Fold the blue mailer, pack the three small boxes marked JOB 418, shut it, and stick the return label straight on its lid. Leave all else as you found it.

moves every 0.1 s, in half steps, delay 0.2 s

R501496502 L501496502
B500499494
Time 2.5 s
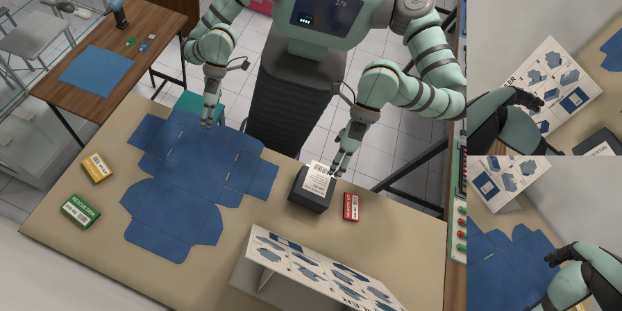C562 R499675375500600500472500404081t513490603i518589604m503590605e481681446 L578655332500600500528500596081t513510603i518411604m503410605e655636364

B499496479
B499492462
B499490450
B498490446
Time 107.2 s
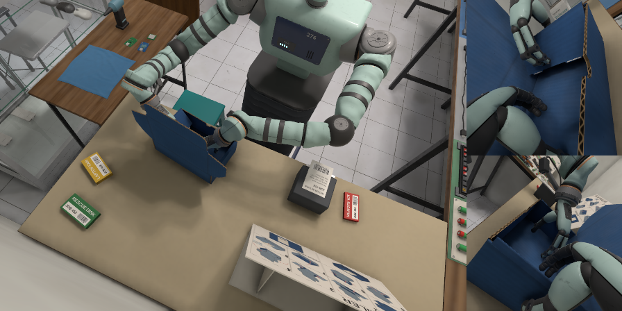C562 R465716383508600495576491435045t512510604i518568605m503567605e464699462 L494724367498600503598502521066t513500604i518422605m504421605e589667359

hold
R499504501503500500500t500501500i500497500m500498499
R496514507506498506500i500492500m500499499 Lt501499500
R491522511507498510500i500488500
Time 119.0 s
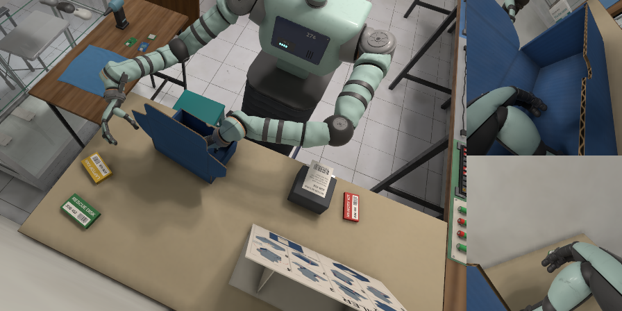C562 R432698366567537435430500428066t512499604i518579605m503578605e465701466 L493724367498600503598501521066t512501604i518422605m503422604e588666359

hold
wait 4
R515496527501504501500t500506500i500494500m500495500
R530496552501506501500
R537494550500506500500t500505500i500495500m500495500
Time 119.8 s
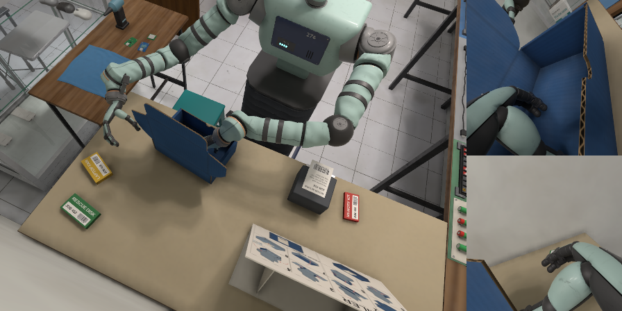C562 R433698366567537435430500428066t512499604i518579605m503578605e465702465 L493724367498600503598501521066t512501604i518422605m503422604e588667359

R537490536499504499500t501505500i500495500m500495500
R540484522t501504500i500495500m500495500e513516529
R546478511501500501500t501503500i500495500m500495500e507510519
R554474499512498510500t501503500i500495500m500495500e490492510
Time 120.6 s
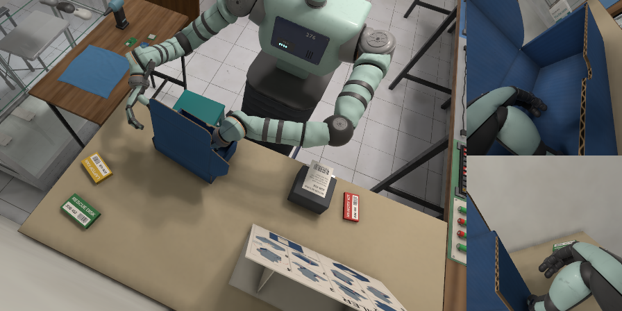C562 R450692376561547436428500431034t510519604i517565605m503566605e467706481 L493724367498600503598501521066t512501604i518422605m503423604e589667359

R523494472500488500500t502503500i500495500m500495500
R518494478500488500500t502504500i500495500m500500499
R513496479500490500500t502499500i500495500m500502500
R512496481500492500500t502499500i500499500m500499500
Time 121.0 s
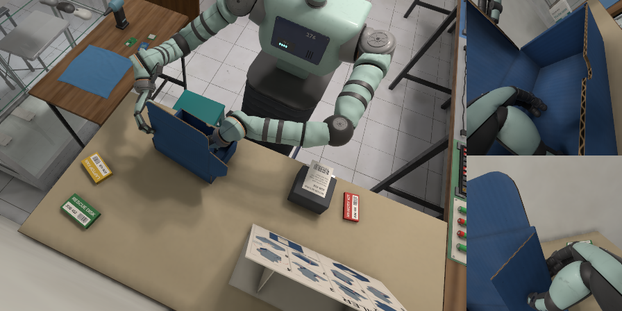C562 R458690370565550443434500425026t510521604i517559605m503560606e465704475 L493724367498600503598501521066t512501604i518422605m503423604e588667359

R510498482500492500500t503506499i500497499m500496500
R508498482500490500500
R505498485500490500500i500497499
R505498487500492500500t502504499i500496499m500498499
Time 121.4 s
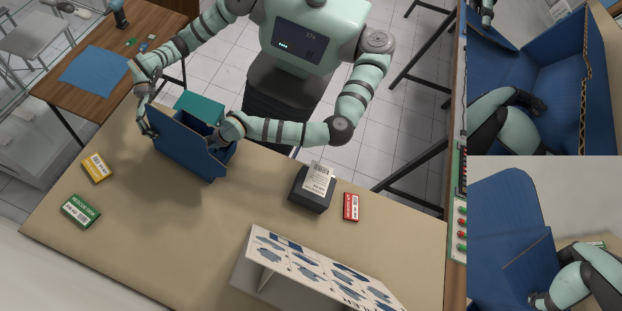C562 R460690367569550448440500420022t511522604i517556605m503559605e464702471 L493724367498600503598501521066t512501604i518422605m503423604e588667359

R503498489500492500500t501505499i500496499m500498499
R503498492t501505499i500496500
R502500493t501506499i500496500m500498500
R503500494t502507498i500496499m500497500
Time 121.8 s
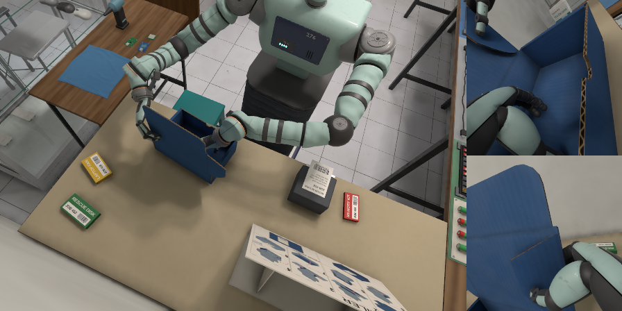C562 R461690364573550453446500416014t512527603i517552604m503556604e464700467 L493724367498600503598501521066t512501604i518422605m503422604e588667359

Rt502508498i500495499m500497500
R503498497t501508497i500494498m500497499
Rt501508497i500494498m500497499
Rt502510497i500493497m500497499
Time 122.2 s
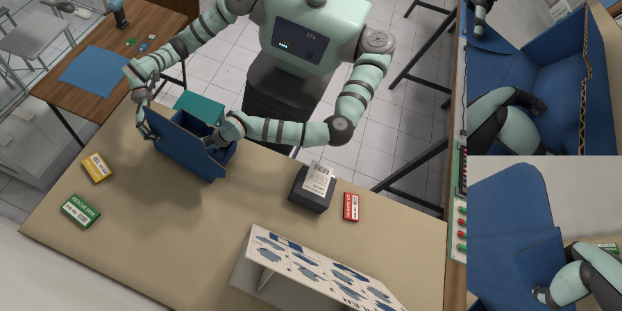C562 R461690364573550454446500416007t512531603i517550604m503553604e464700466 L493724367498600503598501521066t512501604i518422605m503423604e588667359

Rt502510497i500492497
Rt502508498i500494498
R503498500t500503499i500498499m500501500
R504496502t500499500i500501500
R503496503t500498500i500501500m500502500
R501496504t500498500i500502500m500503500
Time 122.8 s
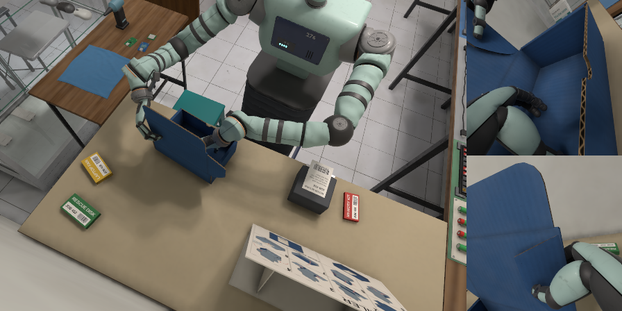C562 R461690364573550454446500416006t511532603i518550604m503551603e464700466 L493724367498600503598501521066t512501604i518422605m503423604e588667359

R500498508t501498500i500502500m500503500
R495498510500502500500t501494500i500506500m500506501
R494498511500504500500t502485500i499513500m500512501
R494498511500506500500t502477500i499521500m500517501
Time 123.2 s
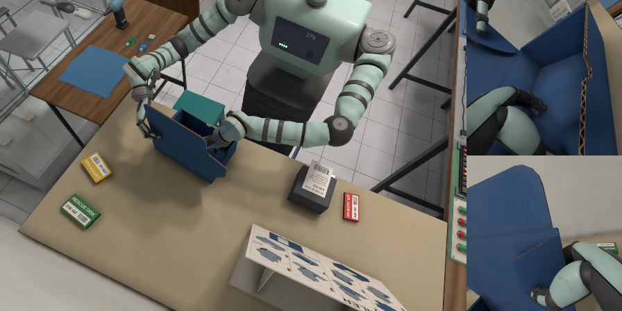C562 R461690365573550453446500416014t511527603i518554605m503554604e464701468 L493724367498600503598501521066t512501604i518422605m503422604e588667359

R494498511500506500500t502477500i500515500m500513501
R491498511500504500500t502482499i500506500
R480500519500504500500
R470500526500506500500e498502521
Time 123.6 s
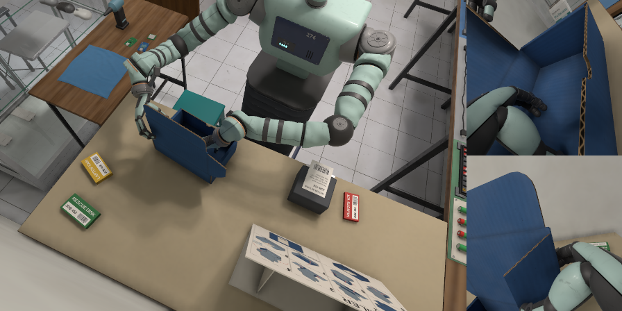C562 R459689368571550450443500418056t513503604i518573605m503571605e463701471 L493724367498600503598501521066t512501604i518422605m503422604e588667359

R465498530500508500500t500506501e498500521
R467500529501506501500t499509501e497498523
R480498516t499508501
R493498504501502499500t499505501
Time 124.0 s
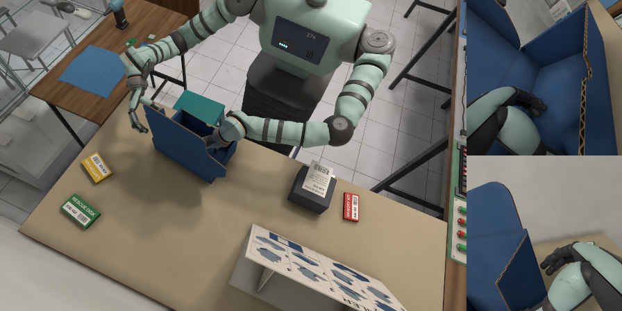C562 R453689374569550447439500421059t514500603i518572605m503572605e463701476 L493724367498600503598501521066t512501604i518422605m503422604e588667359

hold
R501498499500500500500
hold
R504500510500498503500t500496500i500504500m500504500 L506510500
R510500540500496506500t500490500i500510500m500510500 L509478497503498500500
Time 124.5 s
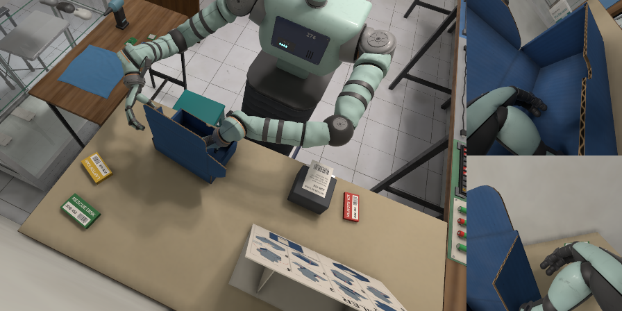C562 R451689376568550447438501421053t513506605i518572605m503572605e462701478 L493724367498600503598501521066t512501604i518422605m503422604e588667359

R518498563498492510500t500487500i500512501m500513500 L511450497506496503500
R525498559495484518500 L517442498508494506500t500501500
R527500546495478527500 L521450496510490507500t500501500
R527502538496476528500e507506516 L523458492511490506500
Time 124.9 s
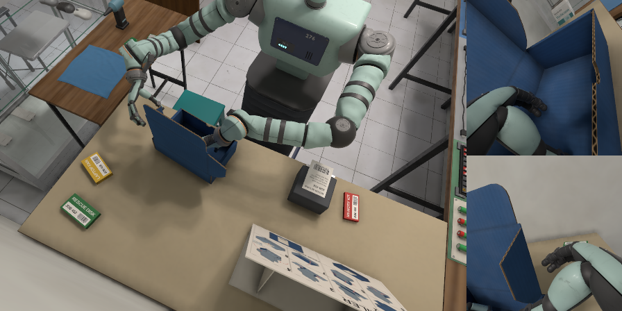C562 R452690383568552448440498420071t512497605i518582606m503581605e463702486 L494719367498600505597501523065t513499604i518422605m503421605e590664357

R526504533496476528500 L521460491511490506500
R525506532495476527500 L519462491511490506500
R523504533495476527500 L520462492513490507500
R525502535495476530500 L521462493513490507500
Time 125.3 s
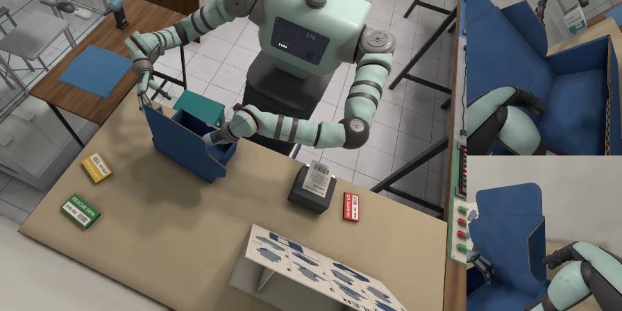C562 R457691392563565457457484411079t513493604i518584606m503585605e464703491 L498710365492599512595504530066t513500604i518422605m503422605e597660354

R528504529498476530500 L523466492511490509500
R530506505505476526500 L530474482512486513500
R533506482512476524500 L537484473512484516500
R536506474515476524500 L540488470512482519500
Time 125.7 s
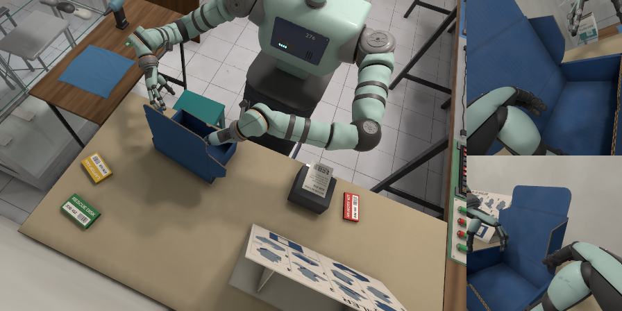C562 R462693399554577466478474406079t513493604i518584606m503585605e465702496 L502702364485597520592506538066t513500604i518422605m503422605e604658351

R536506474515476524500e477476453 L539490471512482519500
R535506475515476524500 L540488473512484519500
R536506477512478524500 L540488473512482519500
R536504477512478524500 L539490474512482519500
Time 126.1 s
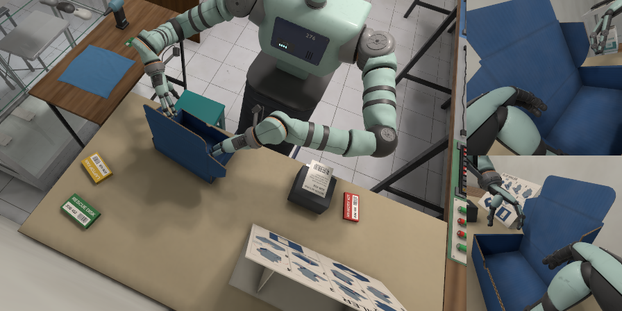C562 R469696395544588483500481402079t513493604i518584606m503585605e460697488 L509699357469591526585514551066t513500604i518422605m503422605e617662349

R535506475514480523500 L537490473514482517500
R528508474508488520500 L528492465517478515500
R520510475501494516500 L518494461521476513500e524514505
R516510476501498513500 L512494461524476513500e515514505
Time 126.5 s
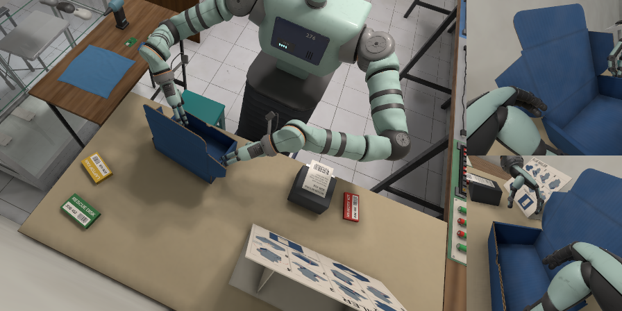C562 R476698390528596499519494402079t513493604i518584606m503585605e456691478 L517696351453583530575519564066t513500604i518422605m503422605e629667350

R516510476501500513500 L511494459522474512500e511518506
R516508476498502513500 L511496459522472512500e510520507
R516510476498502513500 L511494459522474512500
R515510475500500514500 L511494459521474513500
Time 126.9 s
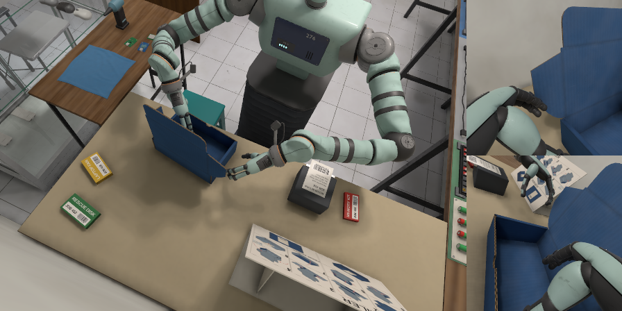C562 R479701384517599502522498403079t513493604i518584606m503585605e456690470 L519695342440573533559513579066t513500604i518422605m503422605e634670351

R513518476501500513500 L507498458522474515500
R509538483500500508500e523530484 L493500449519478520500
R503560489498500504500 L477504441516484526500
R500578494 L465508434512486530500
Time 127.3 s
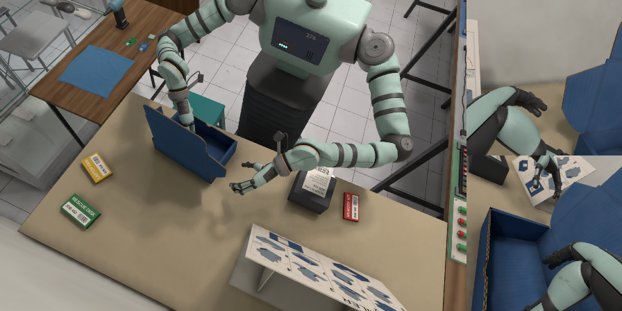C562 R482705378507600502522500402079t513493604i518584606m503585605e458692465 L521694332427560531541503591066t513500604i518422605m503422605e636674352

R497578497 L459510442508488528500
R500548500 L464508474504494516500
R501520501 L470504503500500506500
R500510503 L473502515499504501500
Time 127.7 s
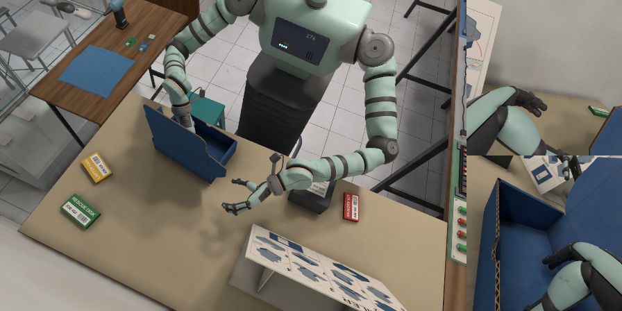C562 R482721376506600502522500402079t513493604i518584606m503585605e464701466 L513696318413541528531500595066t513500604i518422605m503422605e628681354

R500510503 L474504513500504500500
R501514501 L473506512500504500500
R501516501 L476504509
R500516500i500502499m501499501 L487504504
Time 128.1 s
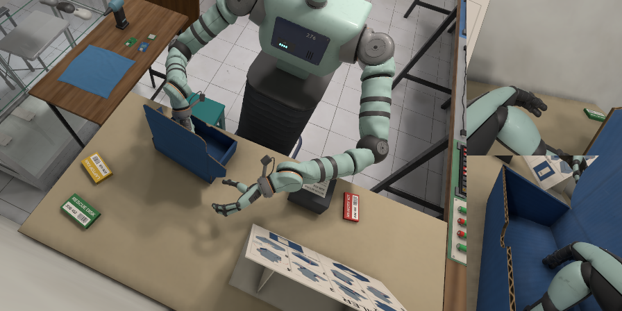C562 R482724376505600500522499402079t513493604i518584606m503586604e466703467 L507697320413539530533501594066t513500604i518422605m503422605e622682355

Rt500501500m501498502
hold
L500498500
Rt500502501i500504498m501499503 L504498510t500496500i500504500m500504500
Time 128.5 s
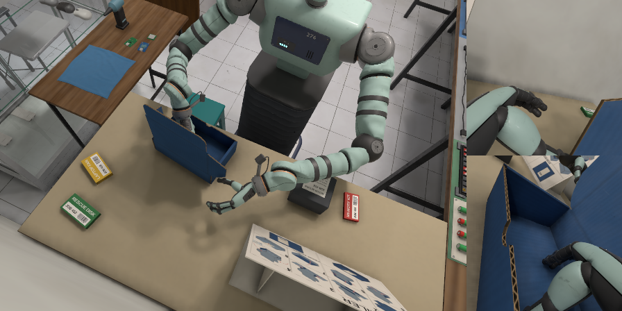C562 R482724376505600499522498402079t513492604i517583606m503585604e466703467 L504698321413539531534501594066t513500604i518422605m503422605e618683355

Rt500503501i501505497 L520498533500498500500t500495500i500505500m500505500
Ri501505497 L533496549500494500500t500495500i500505500m500505500
Rt500503501i500504498 L527492549500494500500t500496500i500505500m500505500
Rt500503501i500502499 L514488547500496500500t500496500i500505500m500505500e517530517
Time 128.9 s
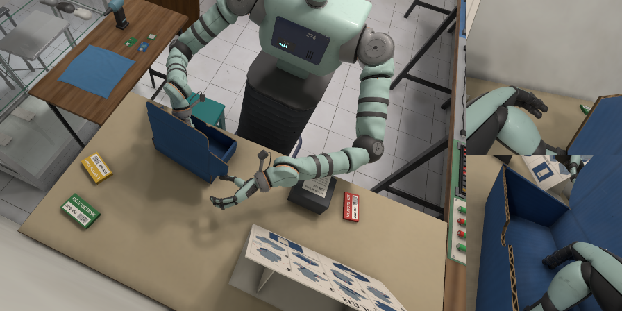C562 R482724376505600498522497402079t513492604i518583606m504585605e466703467 L507698325413539530533501595057t513495605i518426605m503425605e621686356

R500516503t500504501 L500482547t500496500i500505500m500505500
Rm500500502 L487476548499500496500t501497500i500505500m500505500
L473472547495502483500t501497500i500505500m500505500
Ri500503499 L461470543494506476500t502498500i500505500m500505500
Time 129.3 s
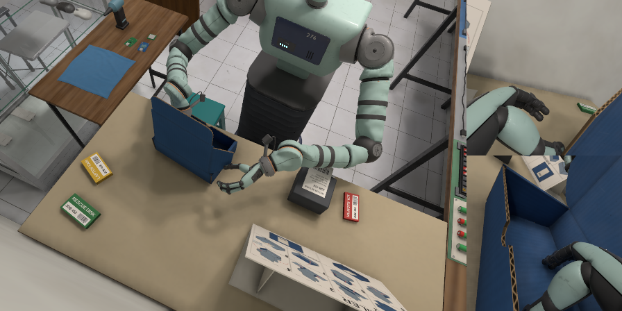C562 R482724376505600498522497402078t513493604i518582606m504585605e466703468 L509696335412540527530501596041t511485604i518432605m503431605e625694361

Rt500504501 L452480534495510483500t502498501i500505500m500505500
L451488524497514494500t503499501i500505500m500505500
L459492517501514499500t503498501i500505500m500505500
L467492509501512499500t502497500i500505500m500505500
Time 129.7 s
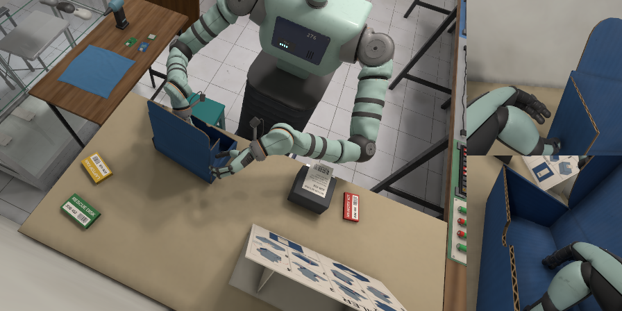C562 R482724376505600498522497402078t513493604i518582606m503585605e466703468 L502691344419551529534501594029t510479604i518438605m503438605e617690359

L472494505500510500500t502496500i500505500m500500499
Rt500504501 L474496502500510500500t502501500i500505500
L479498501500510500500t502500500i500502500m500501500
L480498499500508500500t503494499i500504499m500504500
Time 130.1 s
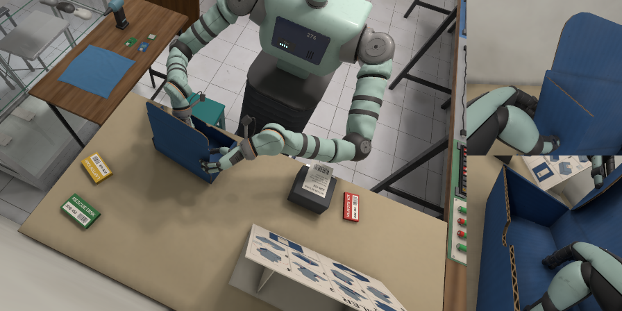C562 R482724376505600498522497402078t513493604i518582606m503585605e466703468 L495690346422551536543501590022t510476604i518443606m503441605e611686358

L483498497500508500500e487478493
L486498497500510500500i500504499
L489498497500510500500t502495499i500504499m500503500
L489500497500508500500t501494499i500505499
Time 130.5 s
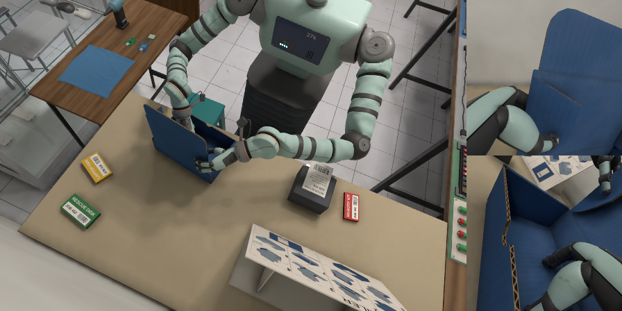C562 R482724376505600498522497402078t513493604i518582606m503586605e466703468 L491690346425552542549501587016t511474604i518447605m503444605e608682356

L492500497t501493498i500505499m500503499
Lt501492498i500505499m500503499
L497498500t501493498i499505499m500503499
L497498500t502492497i499505498m500503499
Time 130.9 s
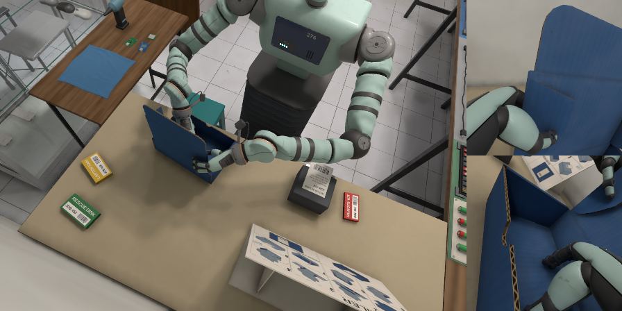C562 R482724376505600498522497402078t513493604i518582606m503586605e466703468 L489690346427551545553501585008t512470603i518451604m503447604e606679356

Lt502491497i499506498m500503499
Rt500504501 Lt502490497i500507498
Lt502489497i500508497m500502500
Rm501499502 Lt502488496i500509497m500503500
Lt501492498i500506498m500502500
L499498501t500498499i500501499m500500499
L501498504t500501500i500499500m500499499
L501498504t500502500i500498500m500498500
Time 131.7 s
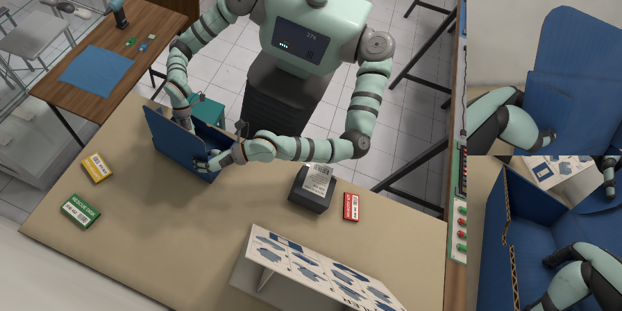C562 R482724376505600498522497402078t513493604i518583606m503585605e466703468 L489690345427551545553501585005t511468603i518451604m503451604e606679356

Rt499504501 L504498502t500502500i500498500m500497500
L510498502500498500500t501502500i500498500m500497500
L513498499500496500500t501508500i500492500m500493500
L516498496500496500500t502516500i500485500m500485501
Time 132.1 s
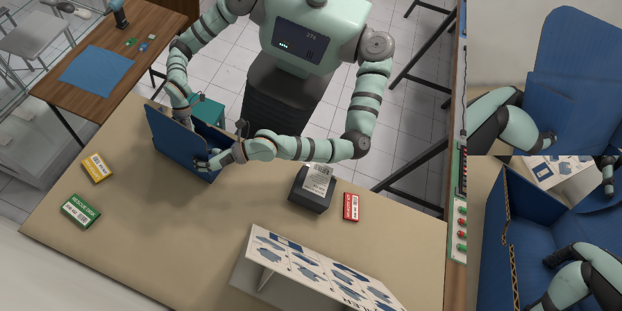C562 R482724376505600498522497402078t513493604i518583606m504586605e466703468 L490690346427551545553501585010t511471603i518448605m503448604e607679356

Ri500503499m500499501 L517498498500496500500t502523499i500478499m500481501
Rt500506501i500501500m500498500 L514500498500496500500t503522499i500486500m500487501
Rt500511502i500497501m500497500 L516500496500496500500t502517499i500495501
R501516501m500496501 L529500489500494500500t502510499m500499500
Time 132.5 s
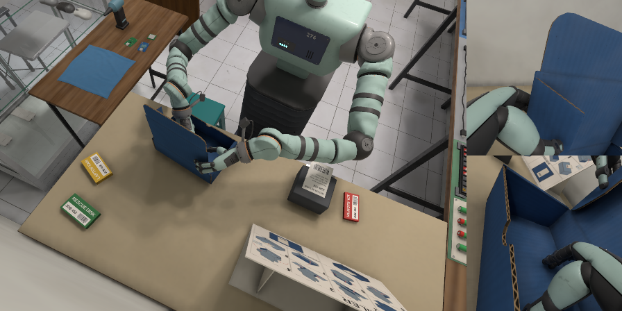C562 R482724376505600498522497402078t513494605i518583606m504586605e466703468 L493690346426551543551501586041t512487604i518433605m503434605e610681355

Rt500508502i500498500 L541498483500492500500t501504500
Rt500506501i500501500m500497501 L546500481500494500500t499494501
Rt500504501m500498501 L539498483501496501500t499491501
L521498491t499492501
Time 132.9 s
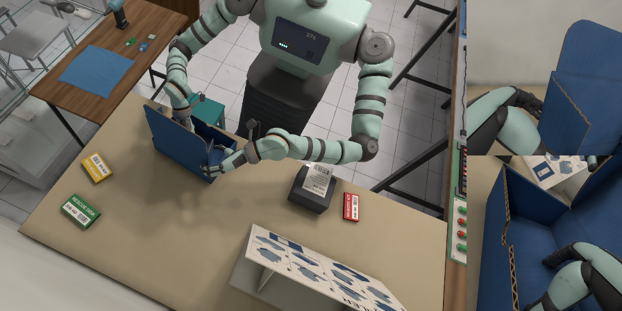C562 R482724376505600499522498402077t513494605i518582607m503586604e466703467 L499690344424552539546501589063t514504603i518428606m503428605e616683355

Rt500503501i500502500
hold
Rt500503501 Lt499498500
Rt500502501i500502500
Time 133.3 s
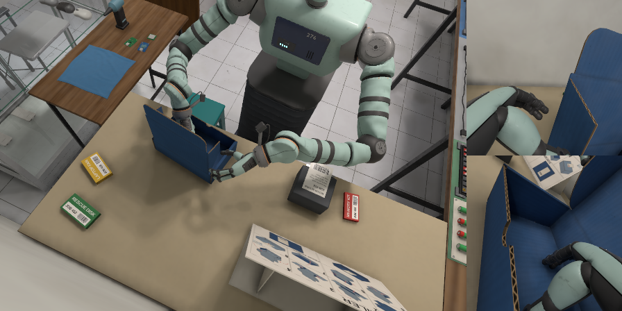C562 R482724376505600499522498402078t512493604i517583606m503586604e466703467 L505690341423551538545501589054t513495604i518428606m503428605e621683355

Rm500499502 Lt500499500
L499500499
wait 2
R500470506 L527498505489506491500
R498424510t500502500e472462482 L553496513478516482500
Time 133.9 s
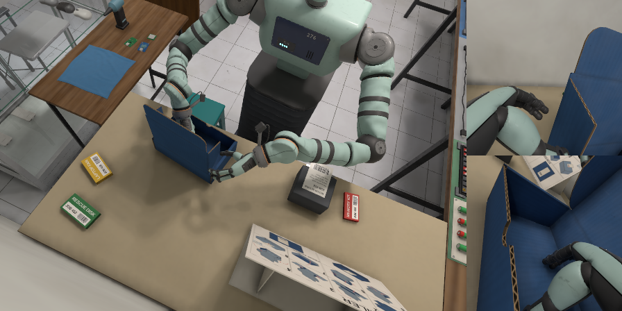C562 R482724376505600499522498402079t512493604i517584606m503586604e466703467 L504690341423551538545501589053t513493604i518428606m503428605e621683355

R498394513t500499500e465446481 L565492519475520480500
R499394523501502501500e462440489 L567490522476520481500
R496418534499512499500e469456510 L565492522475520480500
R490448542496524496500 L562496521475518480500
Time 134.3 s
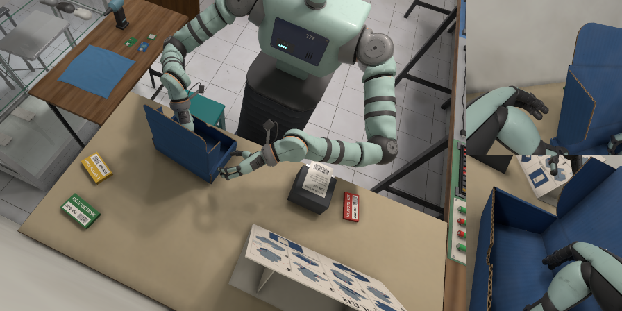C562 R481711377505600501522500402077t513495605i517583606m503585606e461696465 L513690343432563537553507584053t513493604i518428606m503428605e629677353

R486468546494532497500 L553496521475514477500
R485476548494534497500 L543494522475510474500
R486476549493536496500 L540494522474508472500
R485476551492536497500e493490554 L542494521474508475500
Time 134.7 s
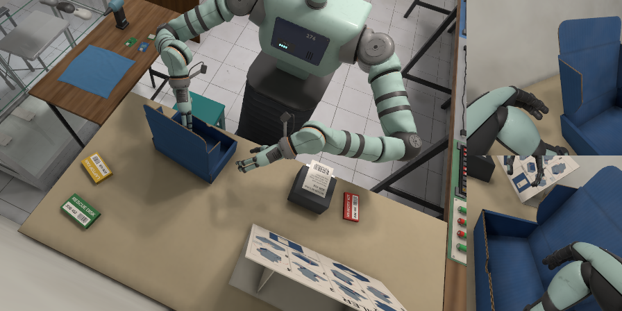C562 R479698386506600497506497400078t512493604i517583606m503585606e455689472 L527690347447579531564513575053t513493604i518428606m503428605e639669351

R467482556493528498500e498494562 L546494514475506477500
R446488559494520500500e502496575 L552494503478504480500
R430490563496516501500e511500581 L564492475483500488500e551466513
R421492564496514501500e519506578 L578492448489498494500
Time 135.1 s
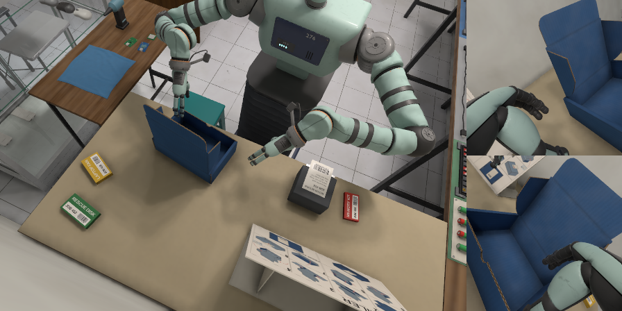C562 R474693397507599489480491402078t512494604i517583606m503585606e453686486 L537690350465592516571515569053t513493604i518428606m503428605e643660351

R412496553499516501500e517504561 L586490440492496497500
R407500541503520503500e510500537 L589490443492496500500
R400500531506526503500e502494520 L593490447492496500500
R396502524507528502500e496488507 L596490453492494500500
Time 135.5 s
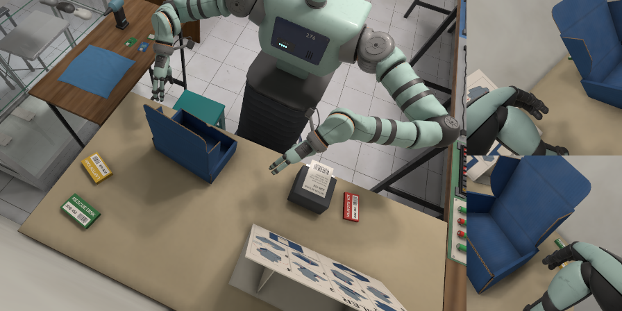C562 R457692410505599485468487406078t512494604i517583606m503585606e457687503 L553688340470595506571518568053t513493604i518428606m503428605e658653355

R395502523508530500500e493486498 L597490466492494500500
R395502526507530502500e492486491 L598488479490494498500
R395502526507530502500e490488487 L600488498490494498500
R395502523506530500500 L596492514493496498500
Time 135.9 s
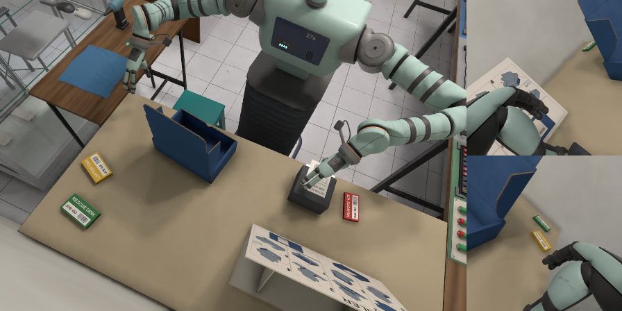C562 R434693416503599489450491414078t512494604i517583606m503585606e456685506 L574687330470595498568523569053t513493604i518428606m503428605e675644367

R395502523506530500500 L560494514496498498500
R395504523508530500500 L520496506
R393504521508528500500
R396502521507528502500e484486457
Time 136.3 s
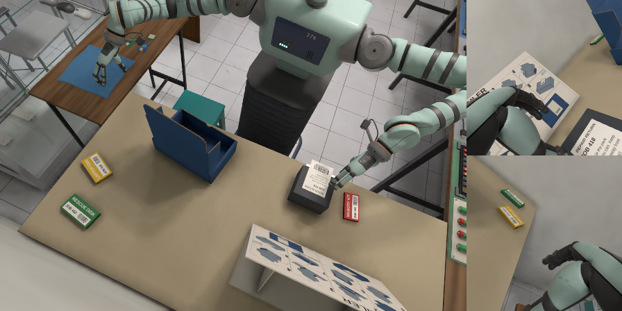C562 R411693422501600493432495427078t512494604i517583606m503585606e454681503 L593685330470595492566527570053t513493604i518428606m503428605e684630382

R398502523508530503500e484486449
R405502524507528502500
R443498515504516502500
R483498505503506503500 L503498503
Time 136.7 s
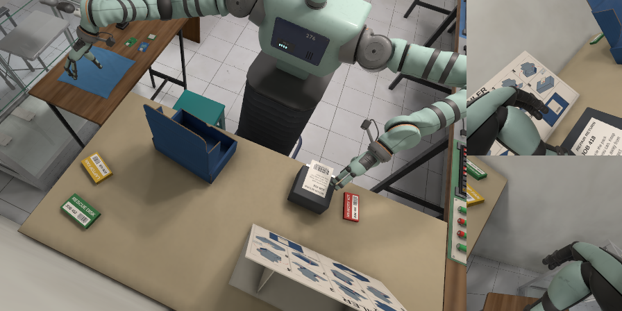C562 R388694426501600498417500444078t512494604i517583606m503585606e450677494 L592685330471595492566526570053t513493604i518428606m503428605e685630382

hold
hold
hold
hold
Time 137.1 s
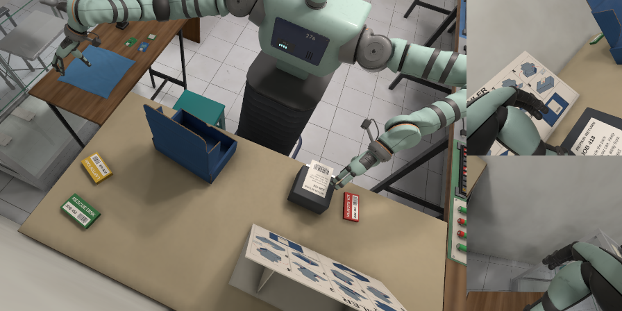C562 R380694429500600500413500450078t512494604i517583606m503585606e449675490 L593685330471595492566526570053t513493604i518428606m503428605e685630383

hold
L504498502
hold
hold
hold
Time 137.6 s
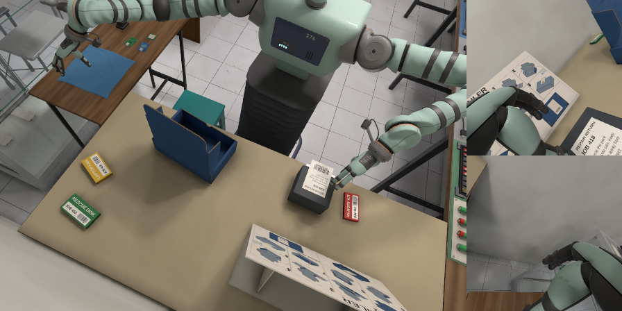C562 R380695428500600500413500450078t512494604i517583606m503585606e449675490 L593685330471595492566526570053t513493604i518428606m503428605e685630383

Re497484506
R500496500e494456522
Re491436531
Re492432527
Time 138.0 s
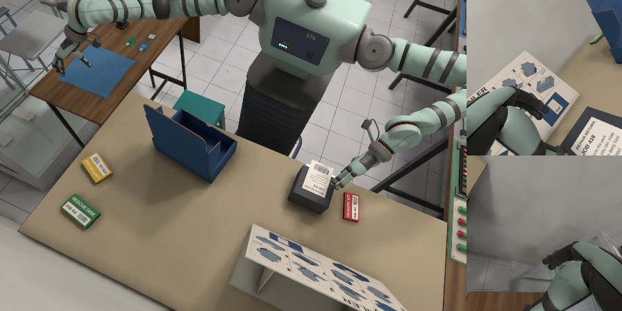C562 R380695428500600500413500450078t512494604i517583606m503585606e449673491 L593685330471595492566526570053t513493604i518428606m503428605e685630383

Re497432520
Re497436508 L501496501
R503496500e499444501
Re501452501
